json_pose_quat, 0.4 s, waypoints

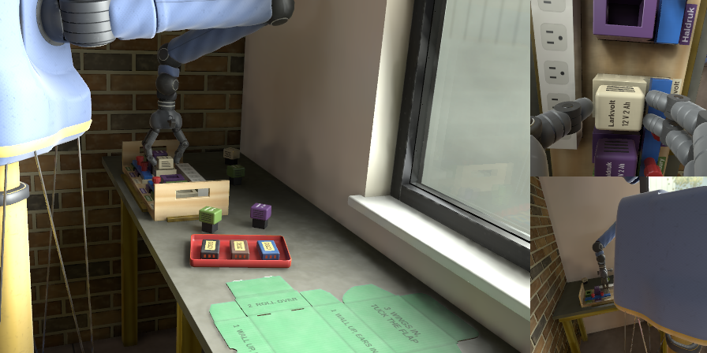R 538 -212 962, -2 1 -100, -67 74 2, 60, tips 0 -41 176, 15 41 178, -15 41 178. Base. Camera -1278 -1197 1518, 91 31 -28, 33 -94 6
{"arm": {"position": [0.538, -0.212, 0.962], "rotation": [0.009, 0.360, -0.933, -0.007], "gripper": 0.060, "thumb": [0.000, -0.041, 0.176], "index": [0.015, 0.041, 0.178], "middle": [-0.015, 0.041, 0.178]}, "base": [0.000, 0.000, 0.000]}

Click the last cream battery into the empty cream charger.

{"arm": {"position": [0.538, -0.212, 0.972], "gripper": 0.065, "thumb": [0.000, -0.044, 0.176], "index": [0.015, 0.043, 0.178], "middle": [-0.015, 0.044, 0.178]}}
